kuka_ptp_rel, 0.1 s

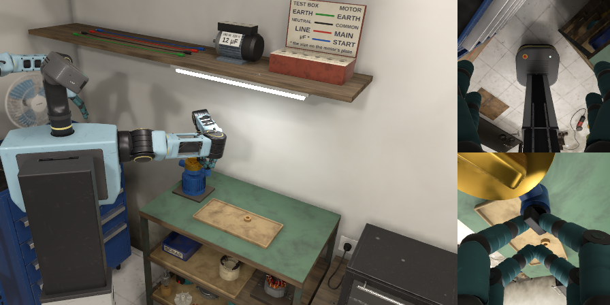R joints 44 76 -45 84 73 -107 69, 384 -535 178, -32 -13 -94, 40 -91 -1, 6, tips 16 -10 131, 19 12 131, -19 6 130, -19 -4 130. L joints 144 8 -131 80 -31 81 -44, 473 41 416, 0 0 -100, 0 -100 0, 112, tips 19 66 131, 19 -66 131, -19 -66 131, -19 66 131. Torso joints 814. Base. Camera -1115 -222 1038, 86 -23 -46, -24 -97 4

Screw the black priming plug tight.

R: PTP_REL {A1 0.02, A2 -0.55, A3 0.54, A4 -1.18, A5 0.72, A6 -0.67, A7 4.26}
R: GRIP(0.0)
L: PTP_REL {A1 0.05, A2 0.04, A3 0.00, A4 0.09, A5 0.00, A6 -0.02, A7 0.02}
